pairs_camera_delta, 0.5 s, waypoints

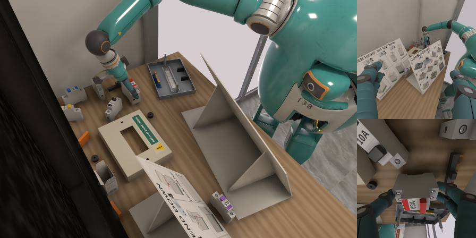R -181 -115 946, 22 45 87, -57 -66 48, 74, tips 0 -47 145, 12 44 147, -12 44 146. L 448 74 397, -84 -11 52, 45 -68 57, 126, tips 0 75 145, 12 -74 147, -12 -74 147. Base. Camera 739, 7 -62 -78

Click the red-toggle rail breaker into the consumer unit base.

R: position x=+35 y=-50 z=-33 rotation rx=-1.7 ry=+8.7 rz=+18.3 grip=-15 thumb thumb_x=+0 thumb_y=+31 thumb_z=-6 index index_x=+0 index_y=-26 index_z=-4 middle middle_x=+0 middle_y=-24 middle_z=-4 | L: position x=+1 y=+0 z=+0 rotation rx=+0.1 ry=+0.0 rz=-0.2 | base forward=+0 left=+0 turn_left=+0.0
